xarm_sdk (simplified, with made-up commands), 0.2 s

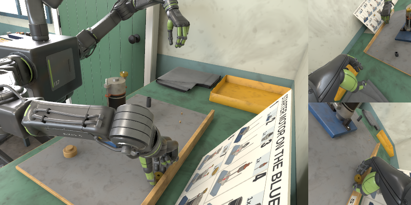R 603 -346 31, 18 -2 -98, 8 100 -1, 33, tips 15 23 124, 24 70 125, 6 71 126, -10 40 66, -21 39 60. L 529 210 239, 0 0 -100, -76 65 0, 33, tips 15 -23 125, 24 -70 125, 6 -71 125, -10 -40 66, -22 -39 59. Base. Camera 678 -728 427, -21 87 -46, 96 26 5
right.set_servo_cartesian([603.0, -346.0, 30.8, -179.6, 10.2, 175.5])
right.set_gripper_position(292)
right.move_thumb(14.9, 22.6, 124.3)
right.move_index(23.5, 70.3, 125.3)
right.move_middle(6.0, 71.0, 125.5)
right.move_ring(-9.8, 39.9, 66.0)
right.move_little(-21.0, 39.4, 59.6)
left.set_servo_cartesian([529.4, 209.8, 239.2, 179.8, 0.1, -130.6])
left.set_gripper_position(288)
left.move_thumb(15.1, -23.0, 124.5)
left.move_index(23.8, -70.1, 125.3)
left.move_middle(6.4, -70.9, 125.4)
left.move_ring(-9.8, -40.2, 65.8)
left.move_little(-21.6, -39.3, 59.3)
base.move(0.0, 0.0, 0.0)

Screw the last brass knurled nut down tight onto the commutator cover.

right.set_servo_cartesian([602.8, -346.3, 28.6, -179.7, 10.2, 175.4])
right.set_gripper_position(294)
right.move_thumb(15.2, 23.4, 124.4)
right.move_index(23.5, 70.4, 125.3)
right.move_middle(6.6, 70.6, 125.7)
right.move_ring(-9.8, 39.9, 66.2)
right.move_little(-20.8, 39.8, 58.7)
left.set_servo_cartesian([529.1, 209.8, 239.4, 179.8, 0.2, -130.6])
left.set_gripper_position(286)
left.move_thumb(15.2, -23.1, 124.5)
left.move_index(23.6, -70.4, 125.3)
left.move_middle(6.4, -71.2, 125.7)
left.move_ring(-9.8, -40.8, 64.9)
left.move_little(-21.2, -39.4, 58.5)
